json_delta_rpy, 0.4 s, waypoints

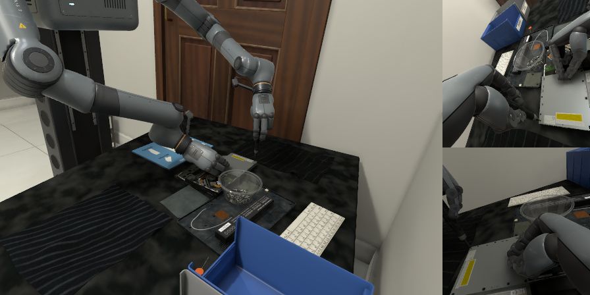R 473 162 533, 25 74 -63, 95 -32 1, 0, tips 17 38 122, 24 50 125, 6 44 71, -13 40 63. L 522 273 620, 6 2 -100, -62 79 -2, 7, tips 17 -34 123, 24 -57 124, 6 -59 124, -14 -43 56. Base. Camera 883 -468 960, -50 74 -44, 81 59 7

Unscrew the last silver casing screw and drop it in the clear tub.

{"right": {"position": {"x": 0.4, "y": -0.8, "z": -2.9}, "rotation": {"roll": 0.3, "pitch": -0.2, "yaw": -0.1}, "thumb": {"thumb_x": -1.4, "thumb_y": 1.3, "thumb_z": -0.3}, "index": {"index_x": 0.0, "index_y": 1.6, "index_z": -0.1}, "middle": {"middle_x": 0.0, "middle_y": 0.2, "middle_z": 1.2}, "ring": {"ring_x": 0.0, "ring_y": 0.0, "ring_z": 0.3}}, "left": {"position": {"x": 1.9, "y": 0.2, "z": -1.2}, "rotation": {"roll": -0.2, "pitch": -0.6, "yaw": 41.6}, "grip": 0.00, "thumb": {"thumb_x": 4.0, "thumb_y": -35.0, "thumb_z": -17.0}, "index": {"index_x": -1.5, "index_y": 18.4, "index_z": -8.6}, "middle": {"middle_x": 0.0, "middle_y": 19.7, "middle_z": -10.9}, "ring": {"ring_x": 0.1, "ring_y": 0.1, "ring_z": 0.2}}, "base": {"forward": 0.0, "left": 0.4, "turn_left": 0.0}}
